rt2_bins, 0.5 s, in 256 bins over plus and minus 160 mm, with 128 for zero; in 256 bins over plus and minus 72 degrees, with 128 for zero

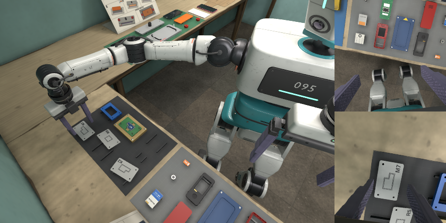R 357 -691 45, 0 1 -100, -95 32 0, 70. L 373 -18 286, 0 0 -100, 0 -100 0, 128. Base. Camera 618 -199 681, -57 -24 -78, -38 92 0

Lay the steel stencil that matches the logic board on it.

0 129 127 115 128 128 126 115 128 128 128 128 128 128 0 128 128 128
